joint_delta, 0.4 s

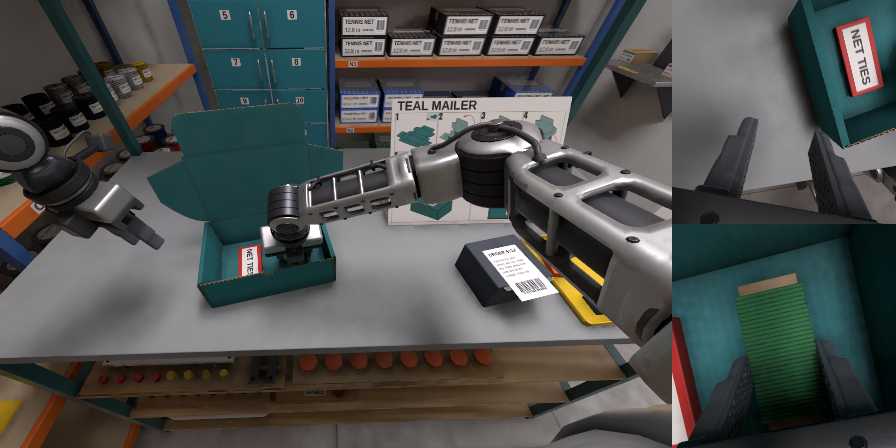R joints 80 14 -108 83 61 -64 81, 514 -30 22, 34 -1 -94, -2 -100 0, 49. L joints 72 50 -68 97 82 -85 13, 496 213 161, 15 -19 -97, -52 -85 9, 40. Torso joints 474. Base. Head -15 45. Camera 118 -21 500, 68 -18 -71, -26 -97 0

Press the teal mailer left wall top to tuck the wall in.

R500501499501498501501491 L530366445387482438159530 B500500500
